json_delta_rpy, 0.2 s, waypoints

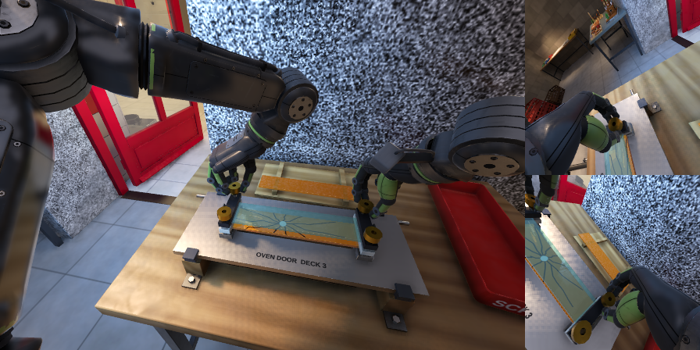R 442 -133 135, 1 1 -100, 94 34 1, 28, tips 15 26 125, 24 69 126, 6 68 125, -10 40 65, -21 40 58. L 440 139 138, -1 0 -100, 17 -99 0, 18, tips 15 -30 124, 24 -64 125, 7 -62 125, -10 -43 56, -22 -42 51. Base. Camera 107 15 429, 79 15 -59, 18 -98 0

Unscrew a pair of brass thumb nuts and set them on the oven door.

{"right": {"position": {"x": 0.7, "y": 1.4, "z": 0.4}, "rotation": {"roll": 0.0, "pitch": 0.1, "yaw": 2.5}, "grip": 0.07, "thumb": {"thumb_x": 0.0, "thumb_y": 5.3, "thumb_z": -0.1}, "index": {"index_x": 0.0, "index_y": -5.9, "index_z": 0.0}, "middle": {"middle_x": 0.0, "middle_y": -5.2, "middle_z": 0.0}, "ring": {"ring_x": 0.0, "ring_y": 0.0, "ring_z": 1.0}, "little": {"little_x": 0.0, "little_y": -0.2, "little_z": 1.1}}, "left": {"position": {"x": 1.3, "y": -0.9, "z": 0.7}, "rotation": {"roll": -0.1, "pitch": 0.0, "yaw": -0.2}, "grip": 0.03, "thumb": {"thumb_x": 3.9, "thumb_y": -22.7, "thumb_z": -7.9}, "index": {"index_x": -2.2, "index_y": 12.7, "index_z": -4.5}, "middle": {"middle_x": -0.8, "middle_y": 9.6, "middle_z": -4.1}, "ring": {"ring_x": 0.2, "ring_y": 0.1, "ring_z": 0.1}, "little": {"little_x": 0.6, "little_y": 0.5, "little_z": 0.4}}}
